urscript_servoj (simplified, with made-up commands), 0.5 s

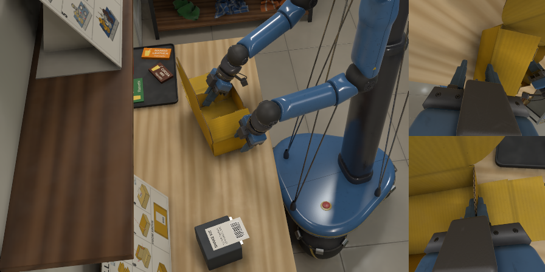R joints -21 -3 84 -14 -46 23, 515 -88 29, 60 5 -80, 7 -100 -1, 7. L joints 6 -5 100 21 -80 0, 462 178 84, 29 -32 -90, 6 -93 35, 44. Torso joints 845. Base. Camera 790 1289 1580, -11 -61 -78, -96 28 -8
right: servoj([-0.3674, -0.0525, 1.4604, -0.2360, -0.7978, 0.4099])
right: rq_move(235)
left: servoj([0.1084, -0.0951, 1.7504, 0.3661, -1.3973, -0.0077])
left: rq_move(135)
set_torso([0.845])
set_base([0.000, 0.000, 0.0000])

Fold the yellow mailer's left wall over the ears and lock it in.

right: servoj([-0.3546, -0.0555, 1.4243, -0.2280, -0.7482, 0.3951])
right: rq_move(251)
left: servoj([0.2810, -0.0161, 1.5789, 0.7007, -1.5052, -0.1608])
left: rq_move(134)
set_torso([0.844])
